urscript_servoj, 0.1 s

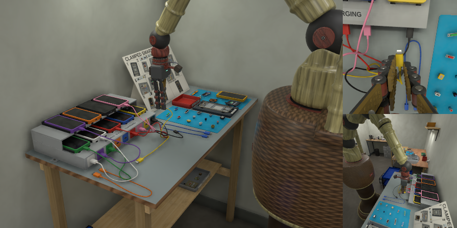R joints 12 43 20 83 -1 35 -16, 650 -139 123, -3 -1 -100, 9 -100 1, 11. Torso joints 417. Base. Camera -38 994 662, 45 -80 -40, -87 -50 1
servoj([0.2151, 0.7492, 0.3548, 1.4498, -0.0258, 0.6060, -0.2833])
rq_move(233)
set_torso([0.417])
set_base([0.000, 0.000, 0.0000])

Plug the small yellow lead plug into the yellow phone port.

servoj([0.2229, 0.8660, 0.3204, 1.3157, -0.0114, 0.6392, -0.2182])
rq_move(254)
